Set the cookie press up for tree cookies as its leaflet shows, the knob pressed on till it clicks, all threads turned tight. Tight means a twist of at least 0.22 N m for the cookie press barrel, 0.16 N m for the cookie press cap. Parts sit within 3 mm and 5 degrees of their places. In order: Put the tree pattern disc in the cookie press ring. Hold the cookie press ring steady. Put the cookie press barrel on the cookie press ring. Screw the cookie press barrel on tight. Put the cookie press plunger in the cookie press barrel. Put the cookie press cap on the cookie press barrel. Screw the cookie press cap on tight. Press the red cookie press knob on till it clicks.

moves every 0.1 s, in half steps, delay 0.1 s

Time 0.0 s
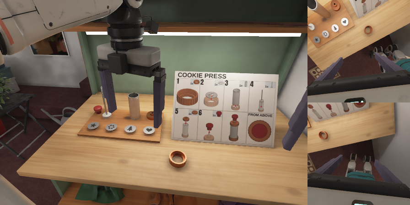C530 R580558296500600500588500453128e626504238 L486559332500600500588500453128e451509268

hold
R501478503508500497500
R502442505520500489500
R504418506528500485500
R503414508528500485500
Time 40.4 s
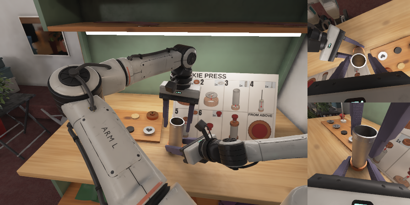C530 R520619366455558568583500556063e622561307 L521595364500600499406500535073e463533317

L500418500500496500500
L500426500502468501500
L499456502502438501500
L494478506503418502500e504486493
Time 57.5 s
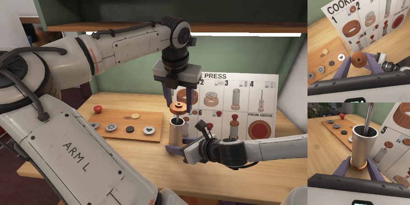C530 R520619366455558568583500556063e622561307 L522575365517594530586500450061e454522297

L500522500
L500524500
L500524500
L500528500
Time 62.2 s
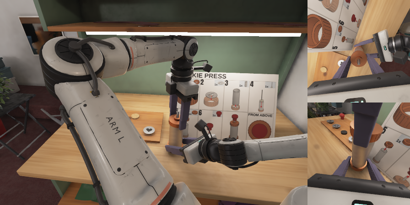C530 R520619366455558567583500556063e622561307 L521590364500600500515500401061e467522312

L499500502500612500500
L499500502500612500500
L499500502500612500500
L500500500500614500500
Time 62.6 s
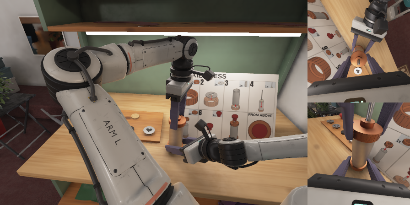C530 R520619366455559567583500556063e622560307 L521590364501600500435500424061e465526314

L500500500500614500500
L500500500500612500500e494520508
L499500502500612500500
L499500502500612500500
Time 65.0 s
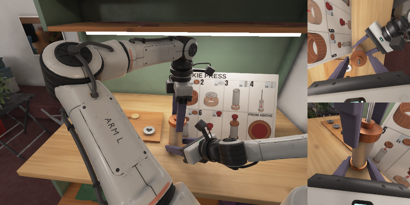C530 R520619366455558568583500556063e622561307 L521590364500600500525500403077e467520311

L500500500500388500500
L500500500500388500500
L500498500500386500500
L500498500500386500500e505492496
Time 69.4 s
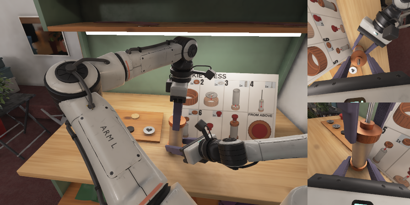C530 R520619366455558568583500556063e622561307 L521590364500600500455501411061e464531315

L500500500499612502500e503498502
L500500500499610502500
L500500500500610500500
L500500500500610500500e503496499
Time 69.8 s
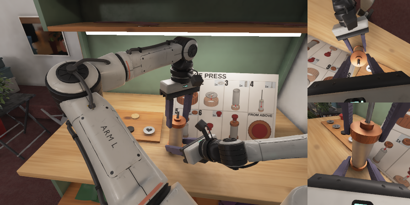C530 R520619366455558568583501556063e622561307 L521590364500600500403500475061e464531316

L500500500500610500500
L500500500500602500516
L500500500500564500500
hold
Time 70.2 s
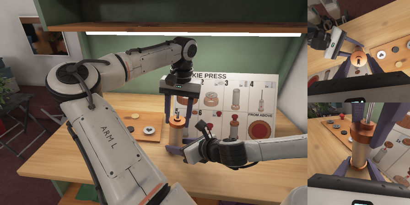C530 R520619366455558568583500556063e622561307 L521591364501600500410501543069e464531316

hold
L500500500499492502500
L500500500499454502500
L500500500502412501500
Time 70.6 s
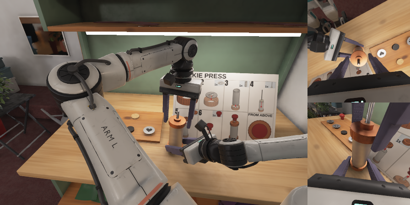C530 R520619366455558568583500556063e622561307 L521591364500600499404500529077e464531316

L498500499502394501500
L500500500500390500500
L500500500500390500500
L500500500500392500500
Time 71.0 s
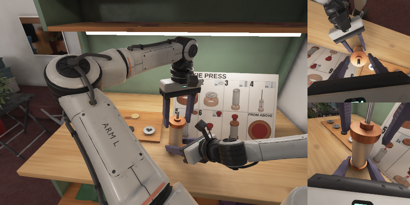C530 R520619366455558568583500556063e622561307 L521591364500600500414500449077e465527314

L500500500500392500500
L500500500500390500500e503488495
L500500500500390500500
L500500500500392500500
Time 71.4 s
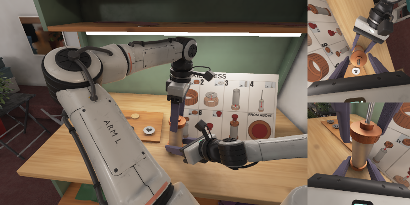C530 R520619366455558568583500556063e622561307 L521591364500600500481500402077e466524313

L500498500500392500500
L500498500500392500500
L500500500500390500500
L500500500499390502500
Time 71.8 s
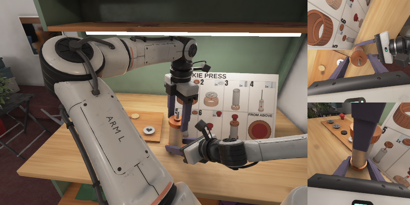C530 R520619366455558568583500556063e622561307 L521591364500600500560500420077e468519311

L500500500500392500500
L500500500500392500500e505492496
L500500500500392500500e502500501
L500502500500390500500e502502501
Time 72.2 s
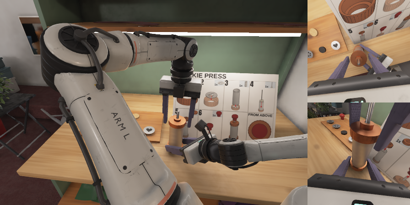C530 R520619366455558568583500556063e622561307 L521591364500600500600500492077e470516310

L500500500500390500500e503498499
L500500500500392500500e499502502
L500500500500392500500e499500502
L500500500500398500479e496506502
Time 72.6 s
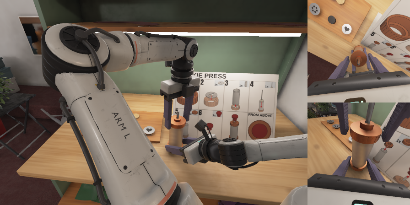C530 R520619366455558568583500556063e622561307 L521591364500600500573500569077e470516310

L500498500500438500500
L500500500500480500500
L500500500
L500500500500500500500
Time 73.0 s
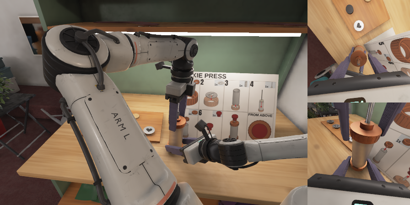C530 R520619366455558568583500556063e622561307 L521590364500600500551500586061e470517310

L500500500
L500500500500508500500
L500500500500548500492
L500500500500592500500
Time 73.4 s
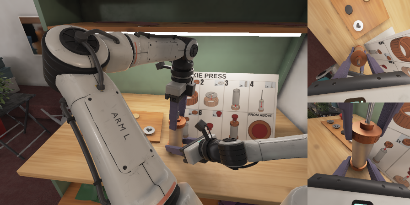C530 R520619366455558568583500556063e622561307 L521590364500600500564500577061e469518310

L500502500500610500500
L500502500500614500500
L500500500500614500500
L500500500498612499500e489526512
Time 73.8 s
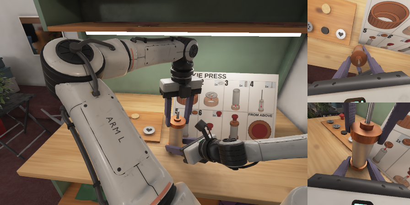C530 R520619366455558568583500556063e622561307 L521591364500600501600500501061e467522312

L500500500498612499500
L500502500500614500500
L500502500500614500500
L500502500500614500500
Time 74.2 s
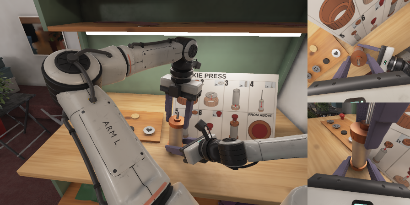C530 R520619366455558568583500556063e622561307 L521591364500600500565500424061e465526314

L500502500500614500500
L500502500500614500500e494520508
L500502500500614500500
L500500500500612500500
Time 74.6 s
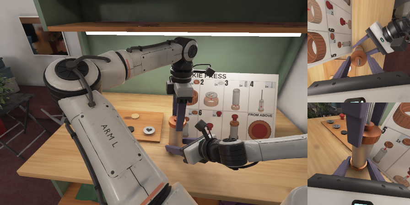C530 R520619366455558568583500556063e622561307 L521591364500600500483500401061e464530315

L500502500500612500500
L500500500500614500500e502500501
L500500500500614500500
L500500500500614500500e502498501
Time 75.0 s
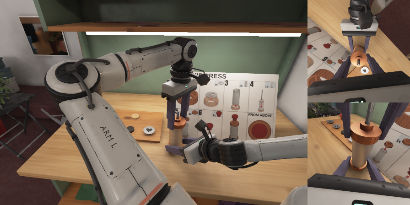C530 R520619366455558568583500556063e622561307 L521591364500600500414500449061e464531316

L500500500500614500500
L500500500500608500500
L500500500500576500500
L500502500500542500500
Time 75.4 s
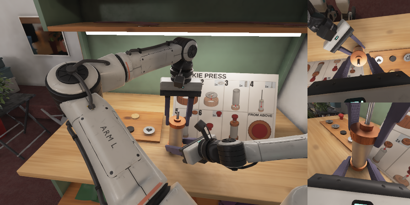C530 R520619366456558568584500554063e621561306 L521591364500600500402500519061e464531316

L498502499500526500500
L498500499499524502500
L498500499499516502500
L500500500
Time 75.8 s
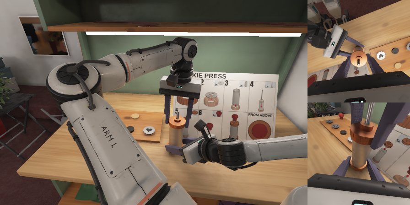C530 R520619366456558568584500554063e621561307 L521591364500600500406500533062e464532316

hold
hold
L500500500500504500520
hold
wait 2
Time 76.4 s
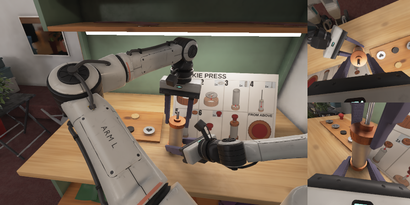C530 R520619366455558568583500555063e622561307 L521591364500600500406500534081e464532316

hold
hold
L500476500
L500430500
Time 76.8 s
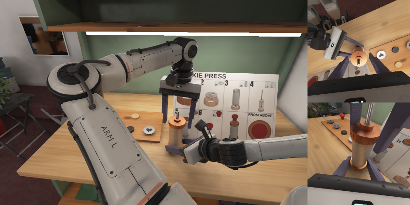C530 R520619366455558567583500556063e622561307 L521589364500600499406500535081e464531316

L495408504502492501500
L484416509504478501500
L467442521508456503500
L443472534514428505500
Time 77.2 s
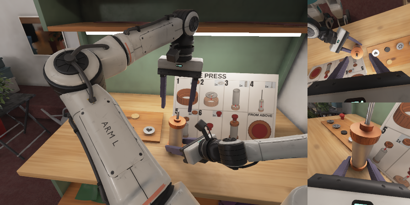C530 R520619366455558567583500556063e622561307 L517571366499600503402498517081e466524314

L430496542519412503487
L428510543522408500500
L430518539522408496500e466520482
L433526539524408492500
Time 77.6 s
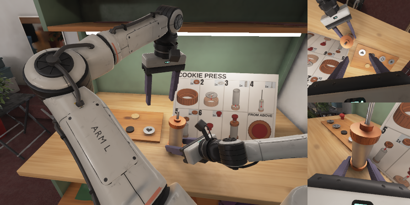C530 R520619366455558567583500556063e622561307 L502573375493599515414502450068e460526309

L431530538526410491500
L432530536527412489500
L432530536529412486500
L434530537531412482500
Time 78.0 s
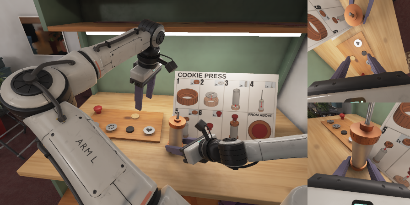C530 R520619366455558567583500556063e622561307 L486579383486595528466523409068e453532304

L432532536531412480500e471540485
L432530536533414476500
L434530537535416473500
L432530536535418470500
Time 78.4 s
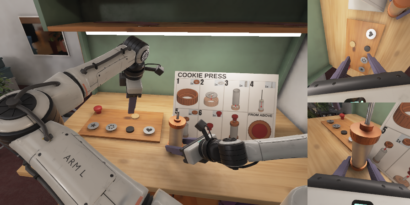C530 R520619366455558567583500556063e622561307 L471586391480589541534545418068e446541300

L432530536536418469500
L432528536538420465500
L433528534539422464500
L433530534541424460500
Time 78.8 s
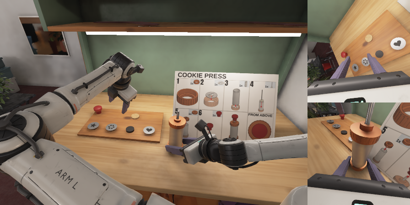C530 R520619366455558567583500556063e622561307 L455593399474582551583546469068e442548297

L432530536541428458500
L432528536542430456500
L435528538541436458500
L438528542536446461500
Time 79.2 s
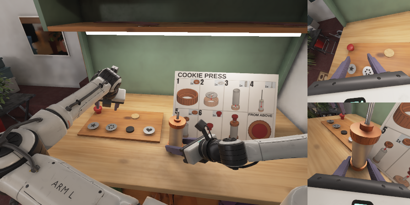C530 R520619366455558567583500556063e622561307 L440599408469573561594516529068e440555294

L439526548525462474500
L442524557512484489500e520486535
L460518548e521488536
L484508523e512492518
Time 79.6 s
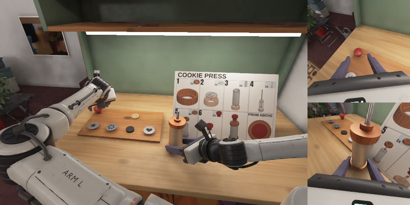C530 R520619366455558567583500556063e622561307 L428605418467570564589500546068e444552301

hold
hold
hold
hold
L492518516e513488516
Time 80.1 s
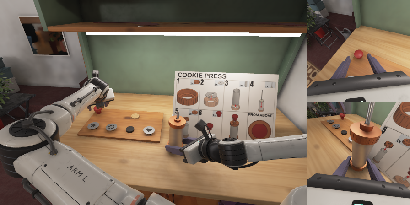C530 R520619366455558567583500556063e622561307 L428605419467570564589500545068e444552301

L484534530e525482534
L485536533e529486539
L485532529e530490537
L490522522e526492530
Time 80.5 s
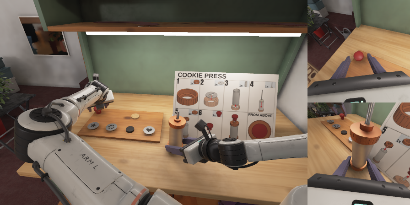C530 R520619366455558567583500556063e622561307 L425612425467570564589500545068e450549309

L493514514e517498518
L497508508e509500511
hold
L500500500
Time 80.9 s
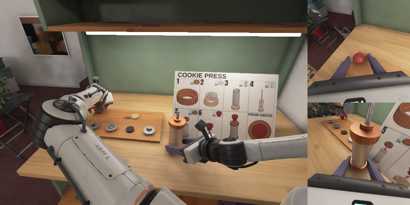C530 R520619366455558567583500556063e622561307 L423615428467570564589500545068e452548312

L500500500500500500460
L500500500500500500460
L500500500500500500460
hold
L500500500500500500460
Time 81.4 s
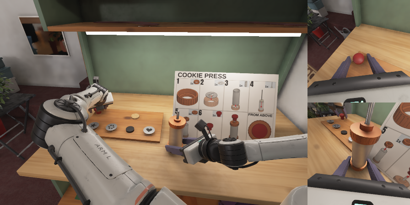C530 R520619366455558567583500556063e622561307 L423615428467570564589500545043e452548312

L500500500500500500460
L500496500500500500490
L500480500500500500490
L500462500500500500490
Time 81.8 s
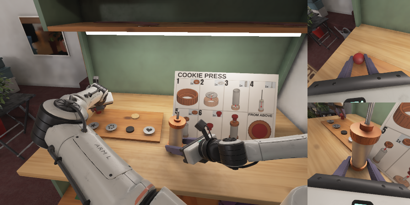C530 R520619366455558567583500556063e622561307 L423613428467570564589500545042e452548312

L500456500
L500458500
L500474500
hold
